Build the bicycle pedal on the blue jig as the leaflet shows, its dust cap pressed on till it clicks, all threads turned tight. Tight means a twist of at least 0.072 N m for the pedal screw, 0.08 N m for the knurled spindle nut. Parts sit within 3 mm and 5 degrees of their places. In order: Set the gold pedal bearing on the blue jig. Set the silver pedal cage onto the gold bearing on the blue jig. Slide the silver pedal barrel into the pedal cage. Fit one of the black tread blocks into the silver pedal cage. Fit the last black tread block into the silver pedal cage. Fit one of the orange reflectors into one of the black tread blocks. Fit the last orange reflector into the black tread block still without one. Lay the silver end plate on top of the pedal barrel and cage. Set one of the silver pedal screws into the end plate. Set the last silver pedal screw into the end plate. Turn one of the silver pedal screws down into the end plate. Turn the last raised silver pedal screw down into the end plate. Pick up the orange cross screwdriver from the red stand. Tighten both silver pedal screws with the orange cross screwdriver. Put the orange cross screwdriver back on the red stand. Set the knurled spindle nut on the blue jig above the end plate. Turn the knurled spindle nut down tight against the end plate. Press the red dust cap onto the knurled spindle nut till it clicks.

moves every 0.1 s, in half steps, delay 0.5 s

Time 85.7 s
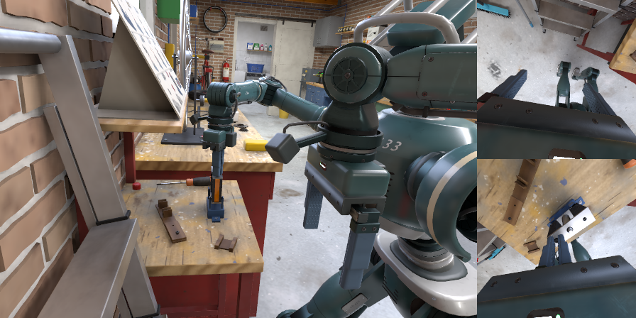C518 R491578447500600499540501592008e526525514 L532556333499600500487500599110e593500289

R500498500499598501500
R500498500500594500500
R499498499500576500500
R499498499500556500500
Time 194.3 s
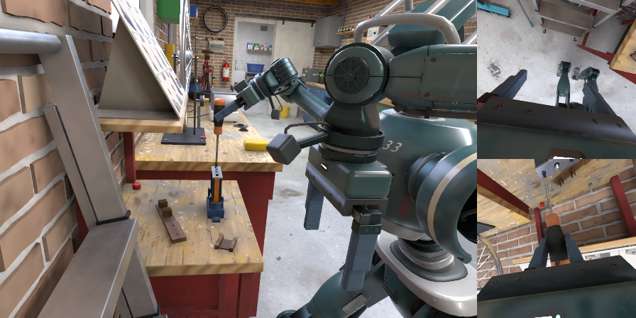C518 R488541462422562504495501400033e550523531 L532556333499600500487500599110e593500288

R500494500
R500492500
R500492500
R500494500
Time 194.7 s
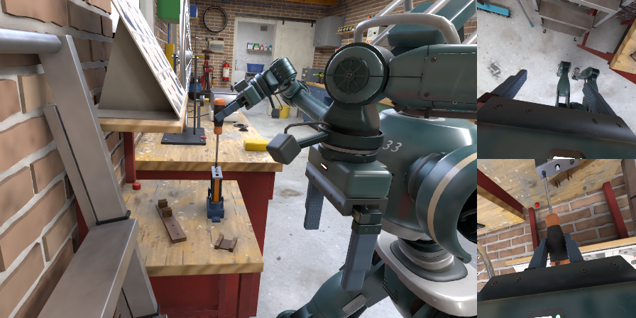C518 R488541462421562497504500400033e552527533 L532556333499600500487500599110e593500288

hold
hold
hold
R500494500503498500500
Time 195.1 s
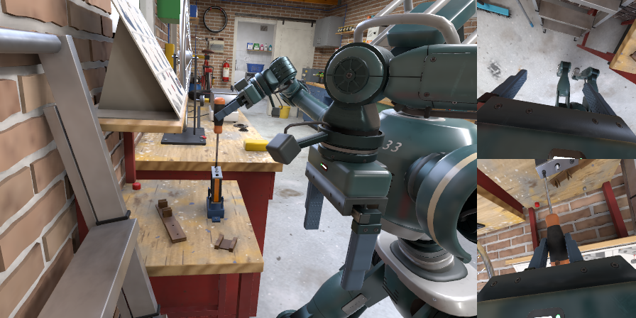C518 R488540462422562497504500400033e552526533 L532556333499600500487500599110e593500288

R499492501508494500500
R497498508520484497500
R494508514533474496500e511506509
R491522523542466498500e517514512
R490530530548460498500
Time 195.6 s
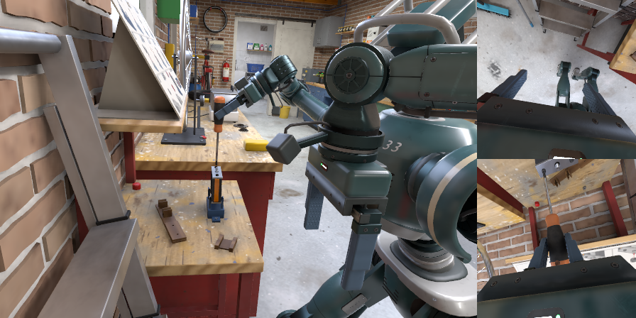C518 R488540462422562498504501400033e552526533 L532556333499600500487500599110e593500288

R490538532551456495500
R488542531551454495500
R488546531551454495500
R488548531548454495500
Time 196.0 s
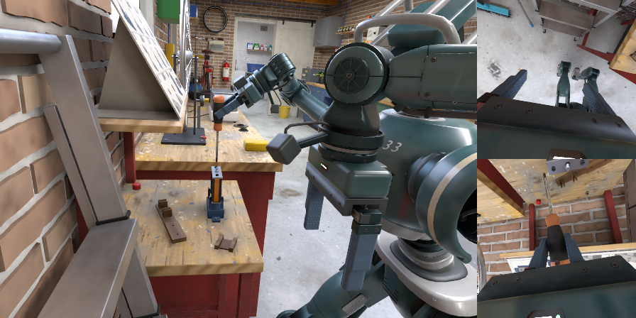C518 R487540464423564498515515402033e553526533 L532556333499600500487500599110e593500288

R488548531548454495500
R488548528547452496500
R490552527548450498500
R490552527547452496500
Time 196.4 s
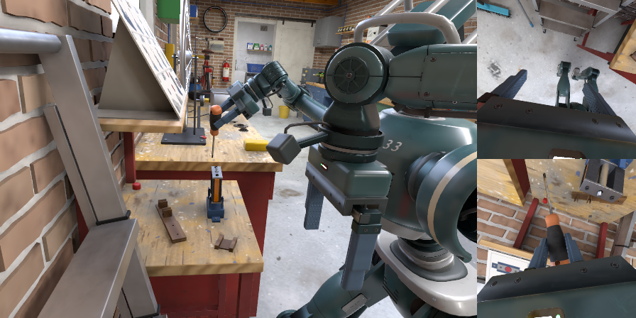C518 R485547470425566497545546423033e557532536 L532556333499600500487500599110e593500288

R490552527547452496500
R490552527547450496500
R491552528545448498500
R490550527544448496500
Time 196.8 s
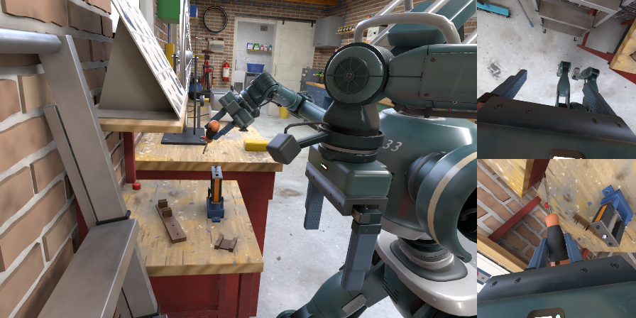C518 R482558477429570495567565463033e562539539 L532556333499600500487500599110e593500288

R490548527542450498500
R490548527544448499500
R490548530544446499500
R490548530542446498500
